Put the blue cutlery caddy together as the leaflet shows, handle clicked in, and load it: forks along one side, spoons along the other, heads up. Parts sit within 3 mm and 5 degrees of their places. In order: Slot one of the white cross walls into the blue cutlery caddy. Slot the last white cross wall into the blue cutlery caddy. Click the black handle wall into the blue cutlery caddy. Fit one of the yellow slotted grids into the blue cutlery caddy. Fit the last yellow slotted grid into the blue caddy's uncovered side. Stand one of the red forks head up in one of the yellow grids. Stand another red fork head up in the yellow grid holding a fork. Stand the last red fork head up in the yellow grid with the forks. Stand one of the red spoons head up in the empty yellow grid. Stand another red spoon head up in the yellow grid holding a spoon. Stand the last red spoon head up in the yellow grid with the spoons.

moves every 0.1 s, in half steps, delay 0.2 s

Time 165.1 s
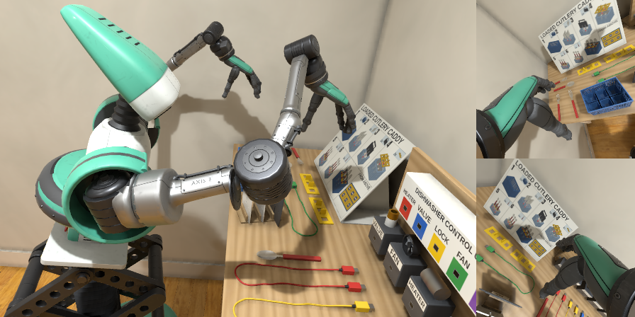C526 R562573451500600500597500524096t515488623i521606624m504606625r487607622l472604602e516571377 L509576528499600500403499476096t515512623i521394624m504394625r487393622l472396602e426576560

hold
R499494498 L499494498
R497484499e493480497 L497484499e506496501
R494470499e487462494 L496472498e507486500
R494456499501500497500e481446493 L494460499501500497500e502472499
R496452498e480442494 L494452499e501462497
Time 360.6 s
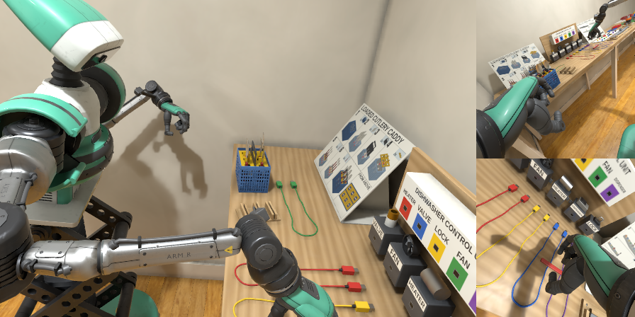C526 R534627336492600498600508503026t516518607i516575608m506544574r490540566l479539560e430575322 L453618525515587454418537543020t516477607i517429608m506457574r490459566l479460559e361630537

R508526399501502490500
R505520413498500489500
R503514438499500491500
R499508462498500494500
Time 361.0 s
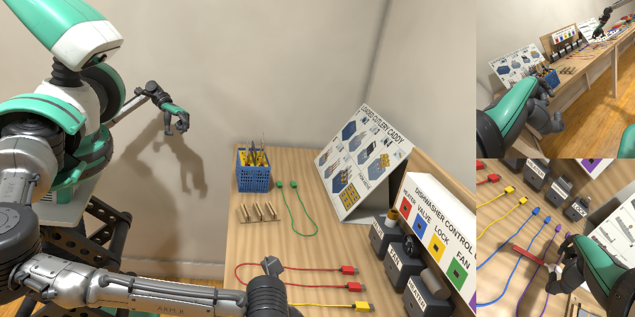C526 R537632314495600501600505499026t516518607i516575608m506544574r490540566l479539560e432575323 L453618525515587454418537543020t516477607i517429608m506457574r490459566l479460559e361630537

R499502484
R498500494
R500500500499500498500
R500500500
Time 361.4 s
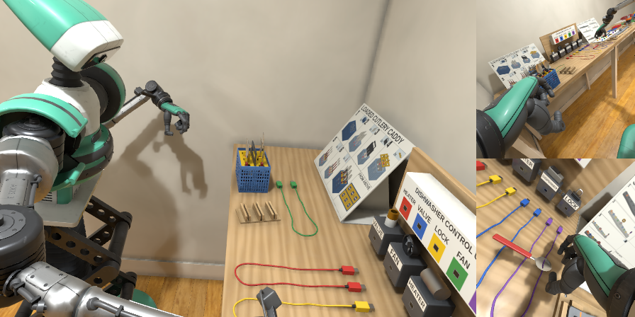C526 R537634304500600501600500499026t516518607i516575608m506544574r490540566l479539560e433576323 L453618525515587454418537543020t516477607i517429608m506457574r490459566l479460559e361630537

hold
R500500500i500501500
R501510502
R502524503500498500500
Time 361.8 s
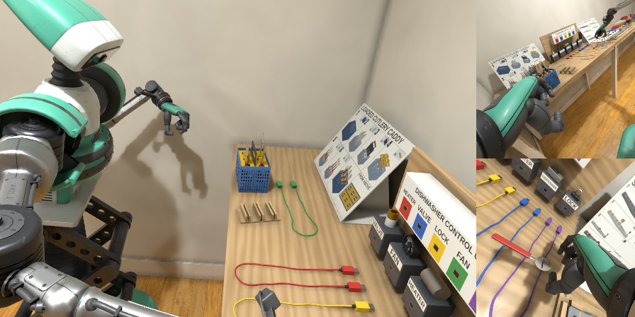C526 R537634304500600500600500499026t516518607i516575608m506544574r490540566l479539560e433576323 L453618525515587454418537543020t516477607i517429608m506457574r490459566l479460559e361630537

R502538506
R503546505498498501500
R503546505
R502538503500498500500
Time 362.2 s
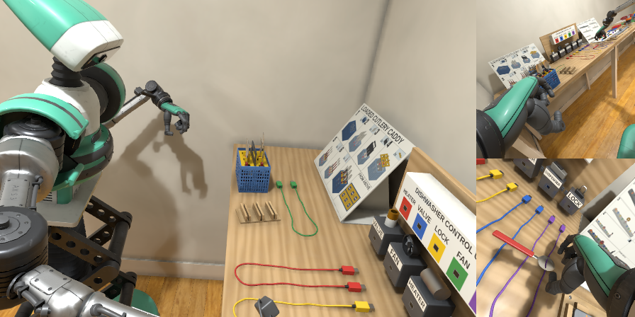C526 R538640305500600500600500500027t516518607i516576608m506544574r490540566l479539560e434577324 L453618525515587454418537543020t516477607i517429608m506457574r490459566l479460559e361630537

R498526501
R498518501
hold
R500504500
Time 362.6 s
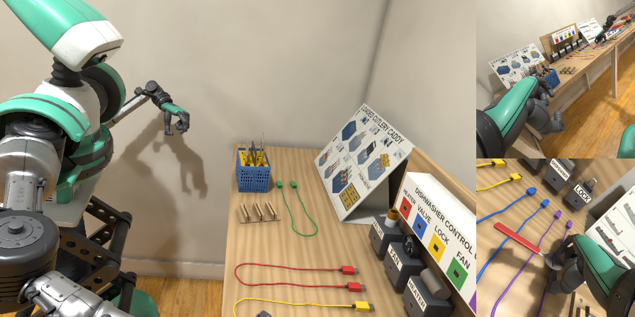C526 R538647305500600500600500501027t516518607i516576608m506544574r490540566l479539560e435579325 L453618525515587454418537543020t516477607i517429608m506457574r490459566l479460559e361630537

hold
hold
R500500500
R500502500
hold
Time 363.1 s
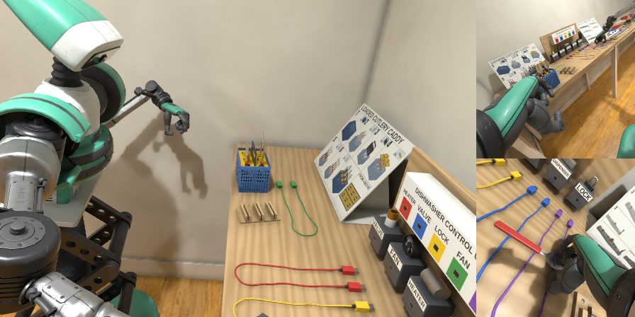C526 R538648305500600500600500501027t516518607i516576608m506544574r490540566l479539560e436580325 L453618525515587454418537543020t516477607i517429608m506457574r490459566l479460559e361630537

R500502500
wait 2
R500502500t500499499
R500504500
hold
Ri499501501
R500504500
hold
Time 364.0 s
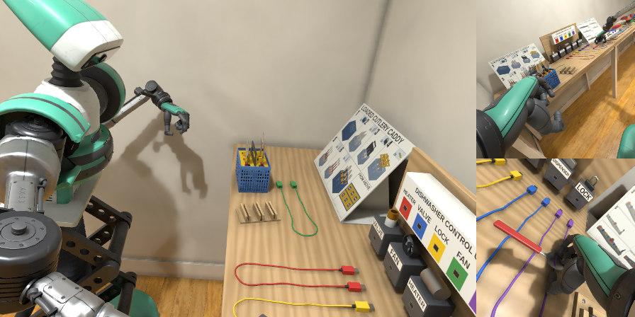C526 R538649305500600500600500501027t516518606i516576607m506544574r490540566l479539560e436580325 L453618525515587454418537543020t516477607i517429608m506457574r490459566l479460559e361630537

Rt501502500i500498501
Rt501504500i500496501
hold
Rt500504500i500495500
R497504499i500495500
hold
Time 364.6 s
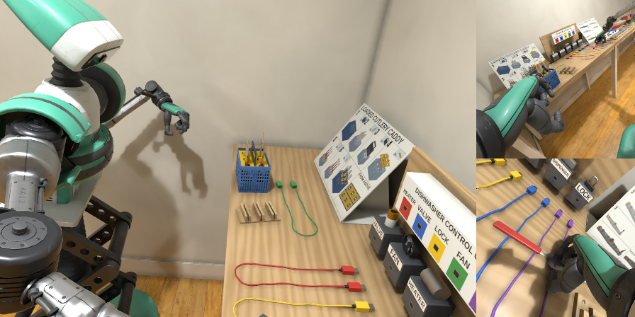C526 R538648305501600500600499501022t517521606i517573607m506544574r490540566l479539560e436580325 L453618525515587454418537543020t516477607i517429608m506457574r490459566l479460559e361630537

R497504499i500496501
Ri500499500
Rt501504499i501495499m500500498r500500498l500500498
Rt501509497i501492497m500500497r500500497l500500497
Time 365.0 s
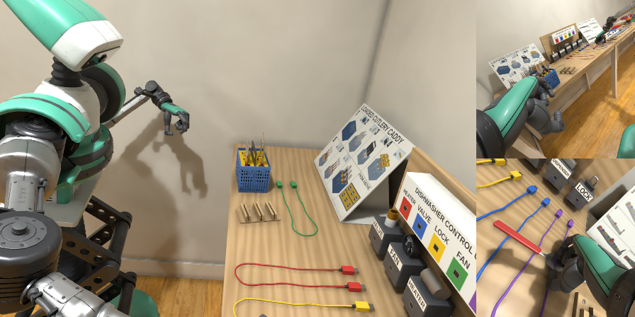C526 R538649305501600500600499501018t516523606i517569607m506544574r490540566l479539560e436580325 L453618525515587454418537543020t516477607i517429608m506457574r490459566l479460559e361630537

Rt501510497i502491497m500500497l501500497
R500498500t501511497i502490497m500500497r500500497l501500497
R500492500m500500497r500500497
R500482500i501490497m500500497l500500497
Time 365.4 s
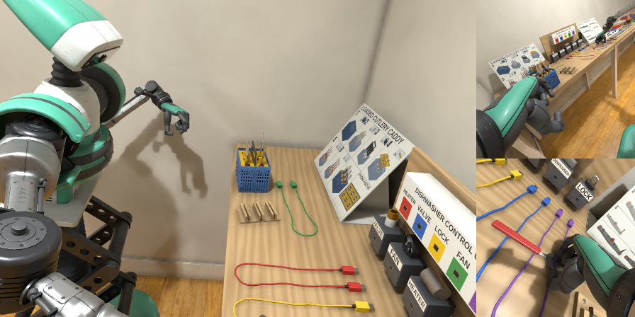C526 R538649305500600500600500501016t517525606i518567606m506544571r490540564l479539557e436580325 L453618525515587454418537543020t516477607i517429608m506457574r490459566l479460559e361630537

R499472498m500500497r500500497
R500462500
R500456500m500500497r500500497l500501498
R500448500
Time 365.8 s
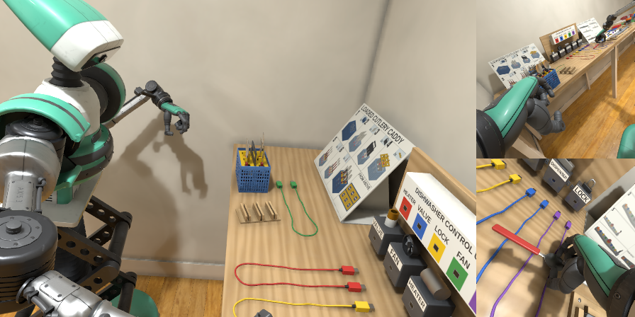C526 R538645305500600500600500501015t517525606i517567607m506544567r491540560l479539554e435579324 L453618525515587454418537543020t516477607i517429608m506457574r490459566l479460559e361630537

R499448498m500500497r499501498
R500456500
R498472501m500501498l500501499
R500486500r500501499
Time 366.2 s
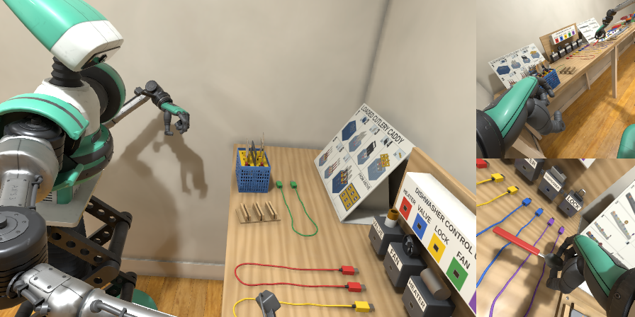C526 R538635305500600500600500501015t517525606i517567607m507544564r490540558l479540552e433577324 L453618525515587454418537543020t516477607i517429608m506457574r490459566l479460559e361630537

hold
hold
Rr500501499l500501499
hold
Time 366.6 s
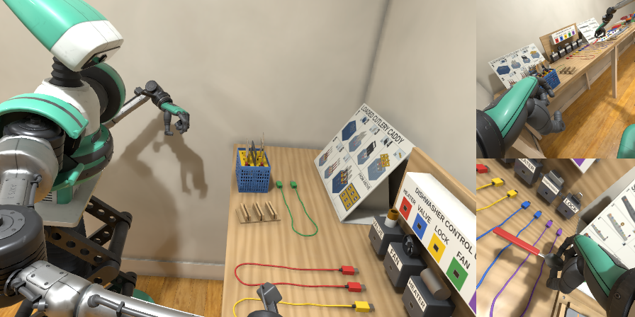C526 R538632305500600500600500501016t517525606i517567607m506545563r490541557l478541551e433576323 L453618525515587454418537543020t516477607i517429608m506457574r490459566l479460559e361630537

hold
R499494517503492505500
R497490535505484508500
R495482565510470512500e520494506
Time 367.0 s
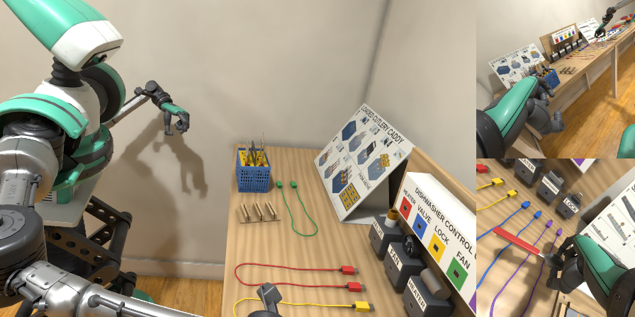C526 R538632305500600500600500501016t517525606i517567607m506545563r490542556l478542550e433576323 L453618525515587454418537543020t516477607i517429608m506457574r490459566l479460559e361630537

R493476588514458517500e527488511
R492468605514452517500e530490514
R488468610514450517500
R484466615511452514500
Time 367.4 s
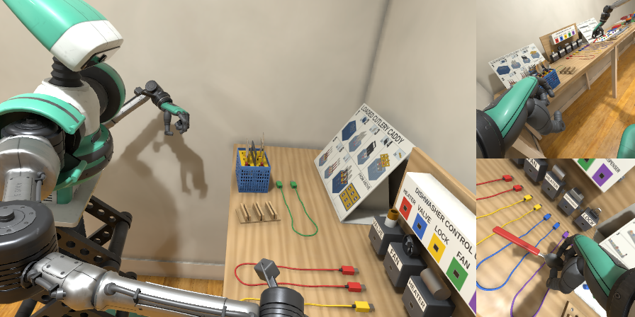C526 R536629320489599506597509525016t517525606i517567607m506545563r490542556l478542550e436575325 L453618525515587454418537543020t516477607i517429608m506457574r490459566l479460559e361630537

R483466616510454512500
R483464616507456507500
R481464617506458506500
R479464618504460502500
